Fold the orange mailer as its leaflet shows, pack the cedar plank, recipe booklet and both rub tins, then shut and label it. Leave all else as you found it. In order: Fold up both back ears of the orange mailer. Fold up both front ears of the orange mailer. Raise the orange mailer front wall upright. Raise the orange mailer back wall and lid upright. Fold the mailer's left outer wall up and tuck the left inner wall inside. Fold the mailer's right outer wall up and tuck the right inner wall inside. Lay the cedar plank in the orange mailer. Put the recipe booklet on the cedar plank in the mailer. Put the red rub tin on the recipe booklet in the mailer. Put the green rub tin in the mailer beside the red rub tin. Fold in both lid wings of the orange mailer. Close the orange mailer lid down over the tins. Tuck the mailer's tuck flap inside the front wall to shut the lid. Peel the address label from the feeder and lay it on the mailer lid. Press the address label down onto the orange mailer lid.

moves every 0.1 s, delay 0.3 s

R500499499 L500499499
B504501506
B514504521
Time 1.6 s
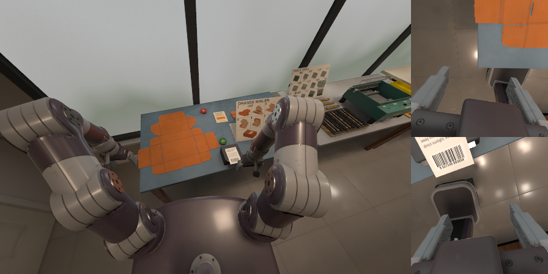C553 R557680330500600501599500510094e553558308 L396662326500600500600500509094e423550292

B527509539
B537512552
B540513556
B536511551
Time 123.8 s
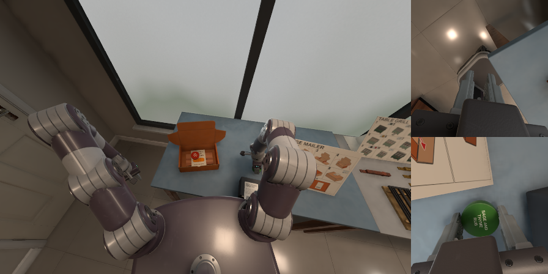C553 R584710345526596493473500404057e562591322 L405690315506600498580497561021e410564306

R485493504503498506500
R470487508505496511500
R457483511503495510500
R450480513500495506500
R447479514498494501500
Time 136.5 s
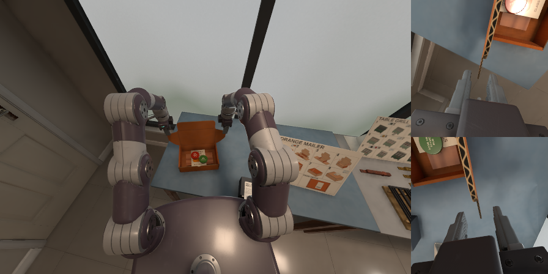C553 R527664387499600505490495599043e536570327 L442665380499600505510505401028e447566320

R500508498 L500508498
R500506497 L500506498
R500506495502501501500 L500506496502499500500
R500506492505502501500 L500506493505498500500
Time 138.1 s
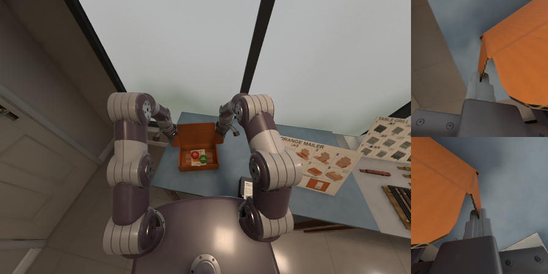C553 R522670376499600507573496568002e533567323 L449671370499600507585504447002e450562319

R488504494498529502500 L512505495497471498500
R489504495498527502500 L511505496498474498500
R491504497498521501500 L509505497498479499500
R494504497498516501500 L506505497498484499500
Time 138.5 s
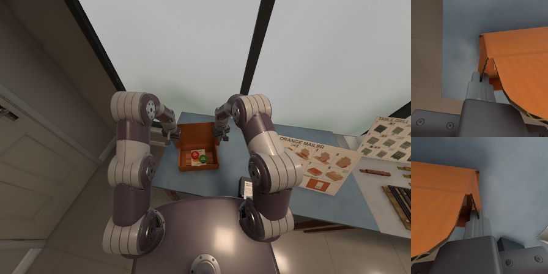C553 R517670373499600507595499530002e531566321 L454672368499600507599502489002e453561318

R497505496501509501500 L503506495500491499500
R500507493504504501500 L501508492503496499500
R501510488508501503500 L501512488508499498500
R501512484512500505500 L501514484512500497500
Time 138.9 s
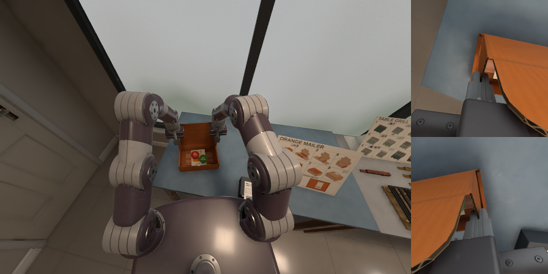C553 R514670372499600508600501508002e529566320 L457672367499600509599500512002e455561318

R501515481515500506500 L501517480515500497500
R501515480516499506500 L500519480516500497500
R500514482514500505500e504509483 L500518482514500498500
R501512486513503502500e500512484 L504516485512498497500e504513509
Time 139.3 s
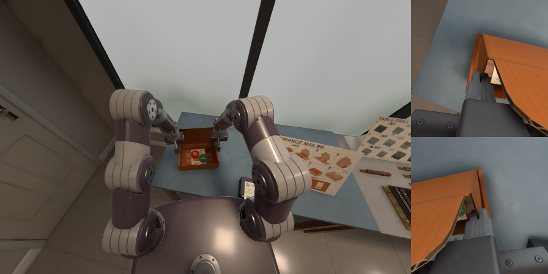C553 R515674367493596529600505508002e530563313 L458675363502596530599495510002e455558314

R498511487512505500500 L501515488510498496500e500516513
R498511490512504500500 L500515489511498498500
R499515489517503501500 L501519488515497502500
R500514489517502501500 L501519488515496504500
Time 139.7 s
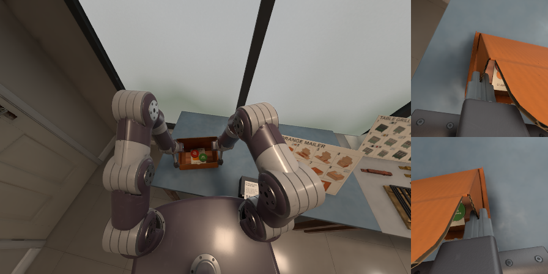C553 R516679362492587548599504510002e530566309 L458680358502587550599493508003e456561317

R501513491516501501500 L501517490514497504500
R500509494511500502500 L500512493509498503500
R499503496506500502500 L499507496504498501500
hold
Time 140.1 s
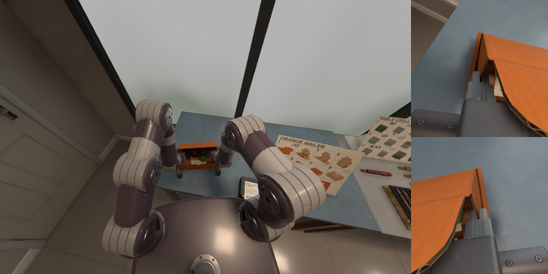C553 R516685358494574567600502507002e525575307 L459686353495573568599497511002e464576324

hold
hold
R500499499 L499501498499500501522
L499500498500501502538
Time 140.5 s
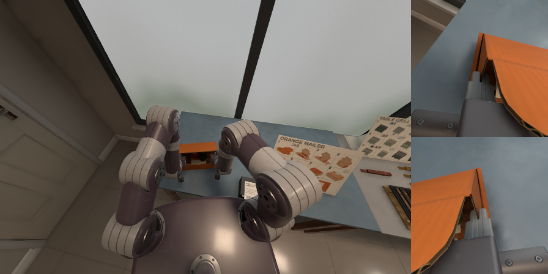C553 R516687358494570571600502507002e524578307 L459688352494570572599497512002e466580326

L501495495
R500499499501500500500 L503490490
L504485484
L501483479
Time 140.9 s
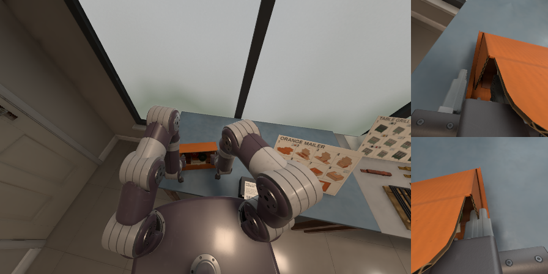C553 R516687357493571570600503507002e525578307 L459687351493569572599499510040e467580325

L488486481
L472491486
L457496493499501501500
L452499499497505503491
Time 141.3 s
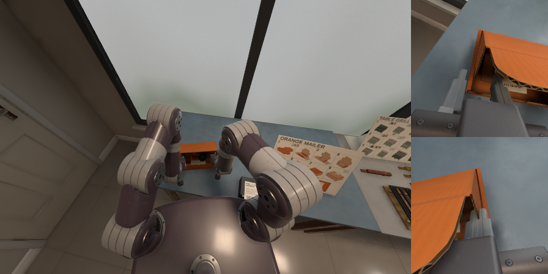C553 R516687357493571571600502507002e524578307 L458681345493570572599499510040e467575323

L465501508491513509500
L483500517485521516492
L494499521481525520500
L497499522479526520492
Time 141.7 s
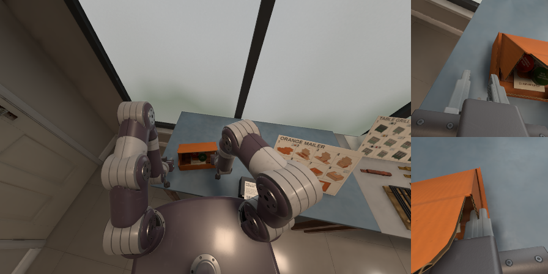C553 R516687357493571570600502507002e525578307 L442681344495573568600504502031e444572322

L497500521479527517500
L497500521480529514495
L499500522481531511500
L502501523483532510500
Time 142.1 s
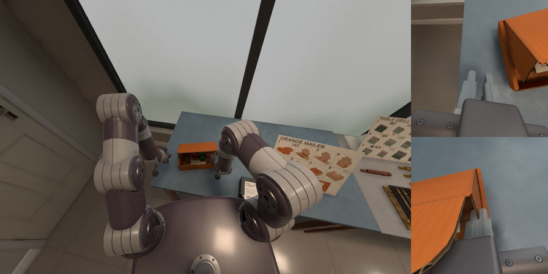C553 R516687357493571571600502507002e524578307 L439682354495588546589525461015e443562317

L507502525484533508500
L513503526485533506491
L517503527485535503500
L519504525486533503500
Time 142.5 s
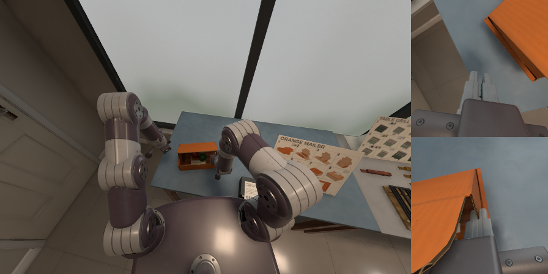C553 R516687357493571570600502507002e525578307 L439683364497597524558522421009e445564319

L529503520490525502500
L541502513494516501500
L551501507498508500500
L554501503
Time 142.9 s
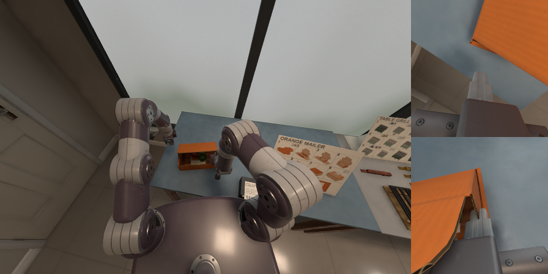C553 R516687357493571570600502507002e525578307 L448684375500600505516505402000e450574325

L556501501
R500498499501500501522 L553501500
R500498499501499500500 L541506495
R500498498502499499518 L526510491
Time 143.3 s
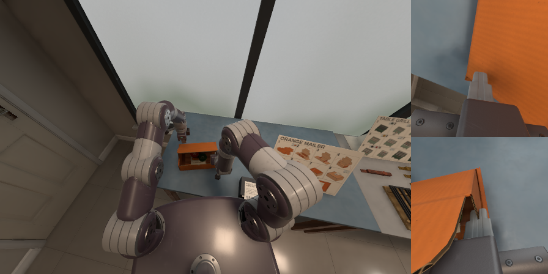C553 R516687357493571571600502507002e525578307 L469685378500600503509503400000e462578327

R499495495 L512509491
R498491490 L503504495
R498485484
R501482480
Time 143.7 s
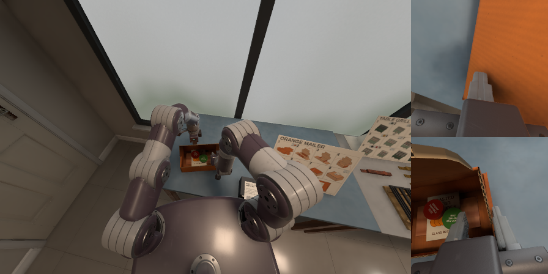C553 R516686356493569572600501508040e524578306 L482688376499600504509504400000e470580326

R514485484 L499500499500500499500
R529491491500499500500 L499500498
R542496497499498499500 L500502497
R546499500498495496491 L500505494
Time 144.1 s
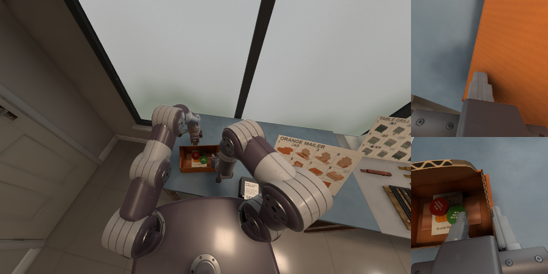C553 R518680350493569572600501508040e526571301 L482688376500600503509503400000e470581326

R533501496495486489500 L501510491
R515501490493477481492 L501514488
R503500487491473477500 L500518488
R500501487490472477493 L499520489
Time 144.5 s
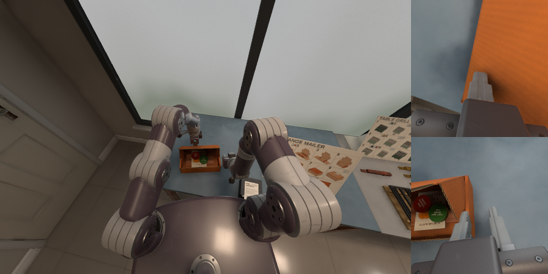C553 R534679349491572568598495519031e540569303 L482690374500600503509503400000e470581326

R499502487490471478500 L499520493
R497502487491470479494 L499518496
R490503486491468481500 L499513498
R483504485490467484500 L499508499
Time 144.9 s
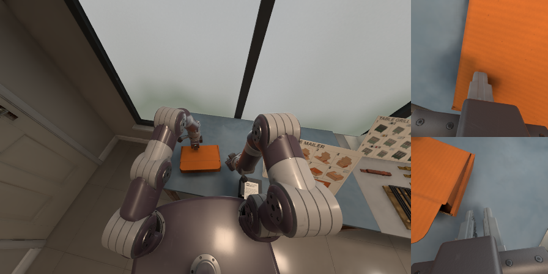C553 R535680345491583555577471557016e541564302 L482697371501600503509503400000e471584328

R479505484490466486500
R476506484489466487490
R470507485490468489500
R462507485491472492500
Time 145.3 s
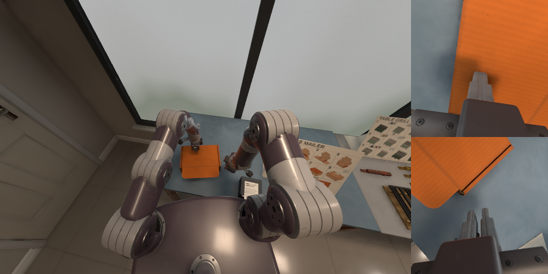C553 R530682339491592539534466588010e538562302 L482699371500600504509504400000e471586328

R453506488493481497500
R446505492495490501500e468505502
R442505494497497504500
R444507494498499504500
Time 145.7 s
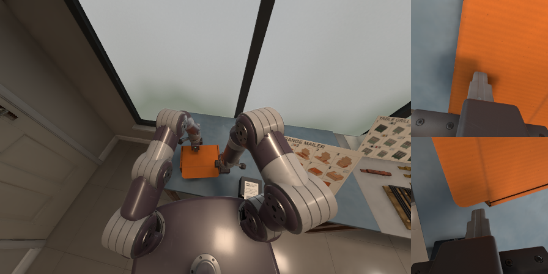C553 R515685332491597523494476597000e528563303 L482699371500600503509503400000e471586328

R457512495499500504500
R471516496
R485511498
hold
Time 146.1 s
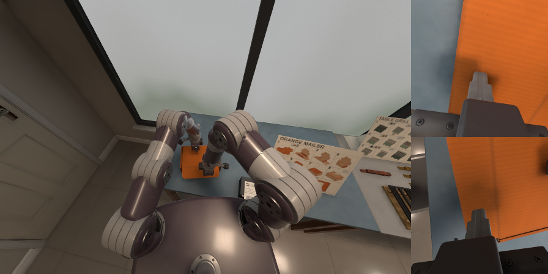C553 R495689330486597519491480598000e516567303 L483700371501600503509503400000e472586328

R498500499
hold
hold
hold
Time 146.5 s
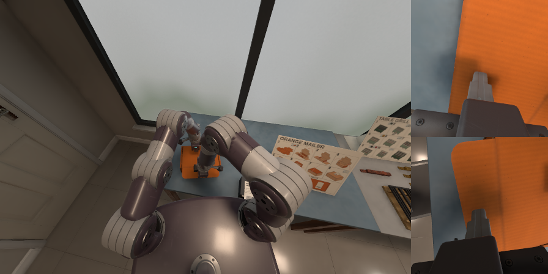C553 R491692330485597519491479597000e513570304 L483700371501600503509503400000e472586328

hold
R499499501
hold
hold
hold
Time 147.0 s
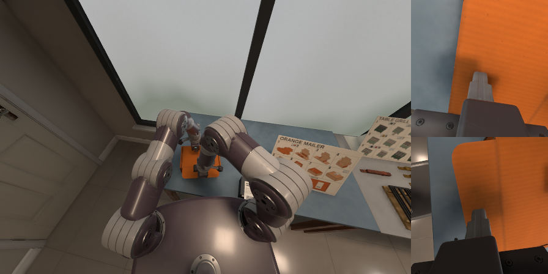C553 R491692330485597519491479597000e513570303 L483700371501600504509503400000e472586328

R503506494499503501500
R506512489499504501500
R506514490499503501500
R503514494
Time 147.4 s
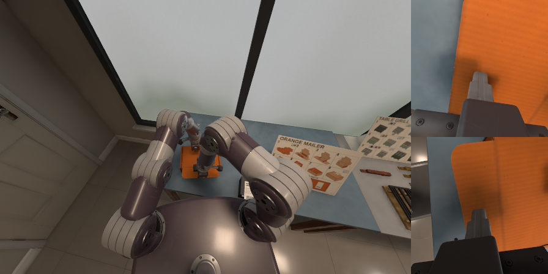C553 R491693329484597519493480598000e513571304 L483700371501600503509503400000e472586328

R500515498
R500516499
R500517500
R500518500
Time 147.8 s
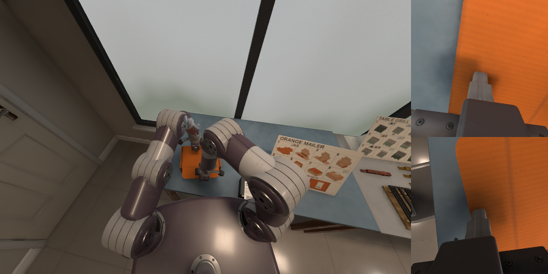C553 R492699327484597519496481598000e511576305 L483700371501600503509503400000e471586328

R500517502
R500514504
R501505499
R501498493 L500504498
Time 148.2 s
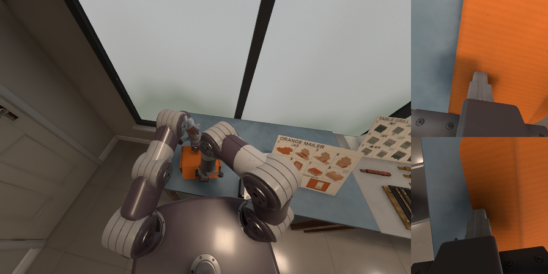C553 R492705328484597519496480598000e510582308 L483700371501600504509503400000e472586329

R501496491 L506497495500502500500
R500497494 L512490496500504499500
L512489517502503499500
L507493539504501499500
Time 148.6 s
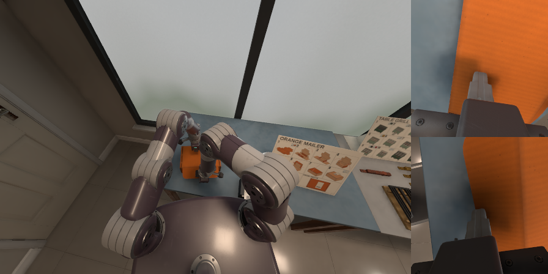C553 R493705327484597519496480598000e510582307 L484699370500600503508503400000e472586328

R500501499 L504504541504500499500
L504512531504500499500
R500502500 L503513510
R500502499 L502508495
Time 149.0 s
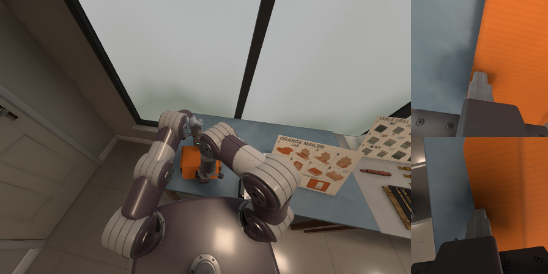C553 R492705326484597519496480598000e510581306 L487697382502600507505507400000e473591329

R500505498 L501503491501500499500
R500509497 L500501495
R499513499
R499516501
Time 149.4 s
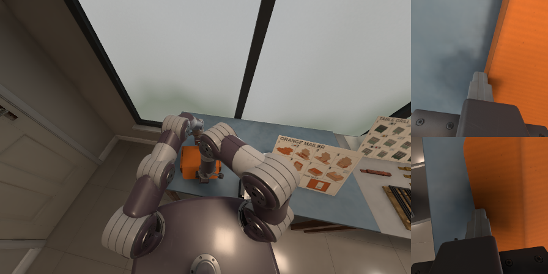C553 R492706326484597519496480598000e509582307 L488701383502600509505509401000e473595330

R499516503
R498512504
R498507504
R499501504
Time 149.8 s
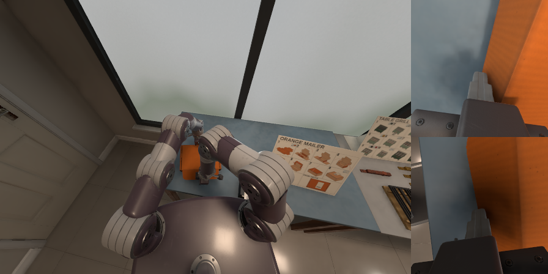C553 R492711327484597518496481598000e508587308 L488702383503600509505509401000e473595330

R499493504
R499485505
R498475509
R498469512502500500500
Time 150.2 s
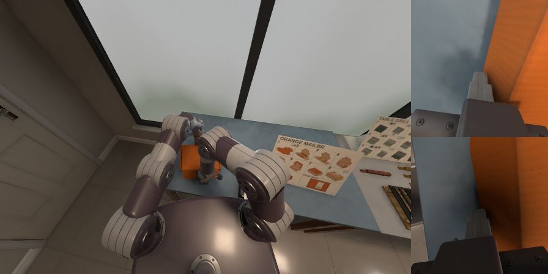C553 R492712327485597518496481598000e508588309 L488702383503600509505509401000e473595330

R498466517
R498466522502500499500
R499473526
R499483527501500499500
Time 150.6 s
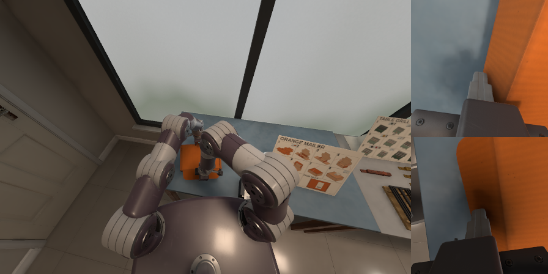C553 R492701332485597519496480598000e511578307 L488702383503600509505509401000e473595330

R499492527
R500498526501500499500
R500500523
R500501515
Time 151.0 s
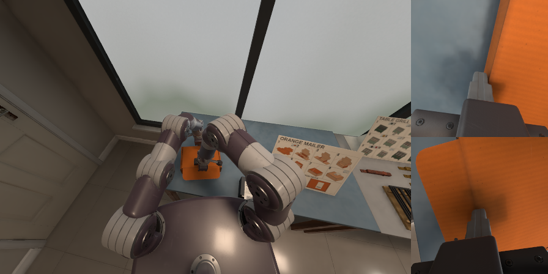C553 R491693342486597520496479598000e514574309 L488702382503600509505509401000e473595330

R500499496
R501495478500500501500
R502488466
R501480462499500501500
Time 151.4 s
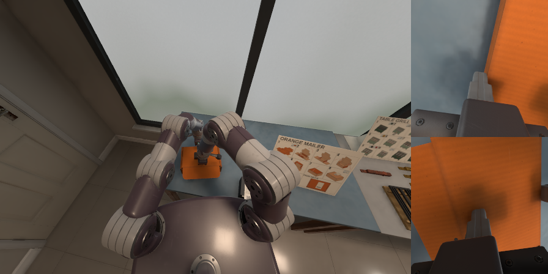C553 R491694348487597520496479598000e514575311 L488702382503600509506509401000e473594329

R501470462499500501500
R500463466
R500458477
R500458492500500500522
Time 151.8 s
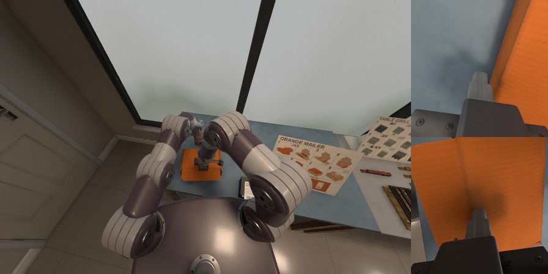C553 R492686334485597520496479598000e516566302 L488702382503600509505509401000e473595330

R501467515505500502500
R502480531508500505500
R501491526507500504500
Re491491520
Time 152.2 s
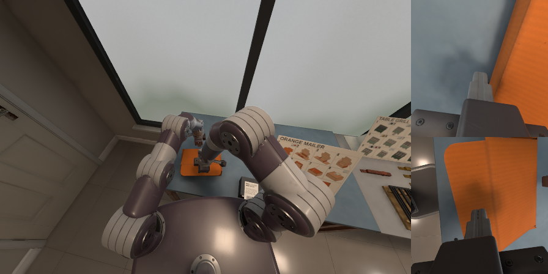C553 R493670331483596522496477597022e522554293 L488702383503600509505509401000e473595330

Re490490518
Re489490518
R500499499
Re488489520
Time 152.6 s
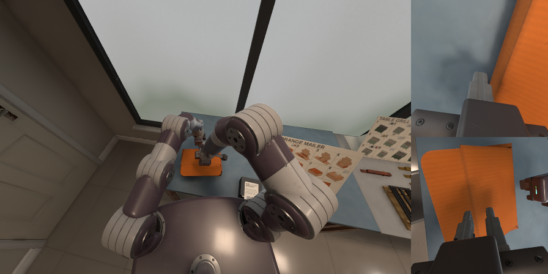C553 R493668337480594528497471596022e524554294 L488702382503600509506509401000e473595330

Re487489521
Re487489521
Re487489521
Re487489521
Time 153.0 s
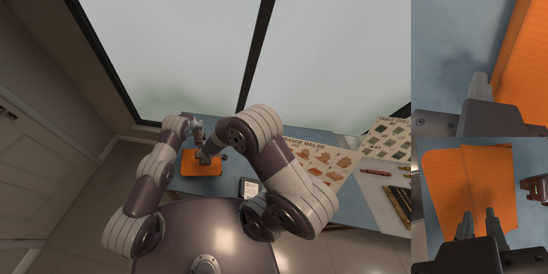C553 R493668337480594528497471596022e524554294 L488702382503600509505509401000e473595330

Re487489521
Re488489518
R500499498
Re487488520
Re487488521
Re487488521
Re486488521
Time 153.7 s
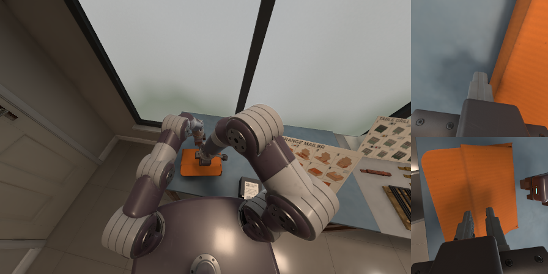C553 R493668337480594528497471596022e524554293 L488702382503600509505509401000e473595330

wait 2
R500504485495501498493e498503497 L502500494500501500500
R500510470491501495485 L504501489500502500500
R501515457487502492500 L506501487500503500500
R501518453485502491495 L506500488
R500521461486502491500 L503501491500501500500
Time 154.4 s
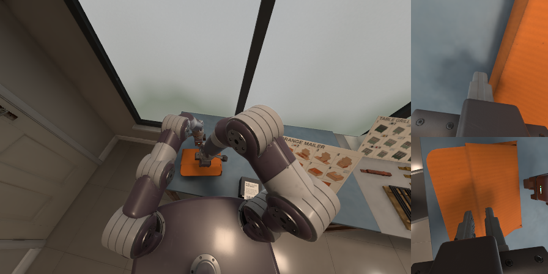C553 R493669332483596522497477597004e523554292 L489702380503600509504509400000e474593329

R500523474489501492500
R500524487492501494500
R500523496495500496500
R500515503
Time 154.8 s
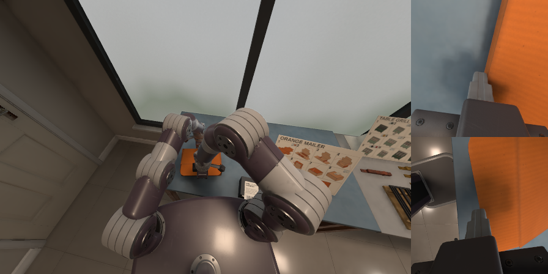C553 R494678317496600505498495600000e516558294 L490702378503600509502509400000e475592329

R500507506
R500506505
R500510503
R499513503501500501500
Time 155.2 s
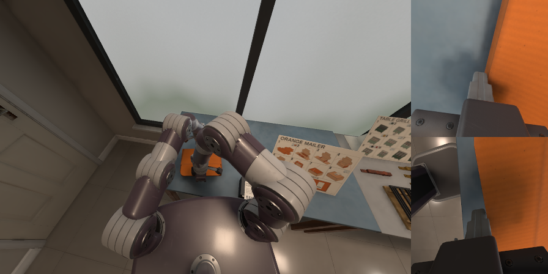C553 R494685317500600500498500600000e512564299 L490702377503600509502509400000e475592328

R499515504502500502500
R499515507504500503500
R499512510505500504500
R499507508
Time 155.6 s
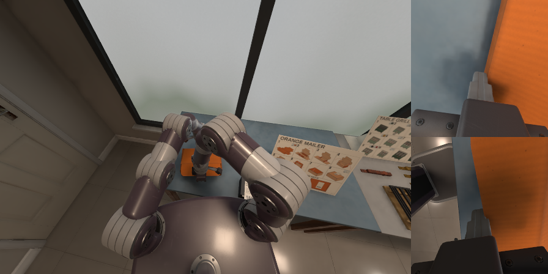C553 R494690319499600501498499600000e510568301 L490702378503600509502509400000e475592328

hold
hold
hold
R500502507504499502500
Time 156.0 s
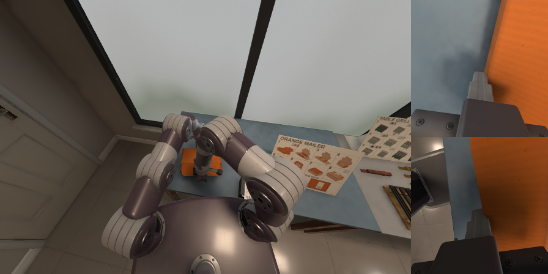C553 R493694321495600504498496600000e510571303 L490702378503599510502509400000e475592328

R500505514506499504500
R500504518507499505500e509508502 Le500501501
R500501519506500504500e511506500 Le500501501
R499496519506500504500e511504498 Le500501501
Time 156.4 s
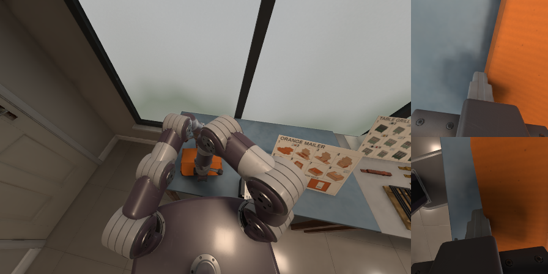C553 R494695324493599508497492600000e511572304 L490702378503599510502509400000e475592329

R499494519505500503500e511502497 Le500501501
R499494519505500503500e511502497 Le500501501
R499494520505500503500e509502501
R499495521e505502506
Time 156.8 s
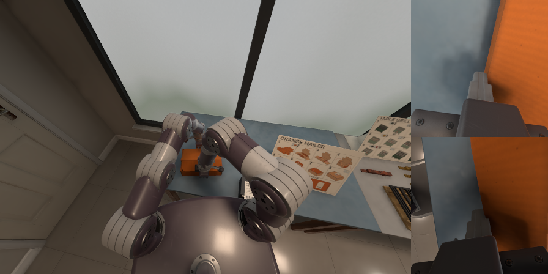C553 R493695331488598515497484599000e515573303 L490702378503600509502509400000e475592328

R500496521502500500500
R500498519
R497501513
R494502495
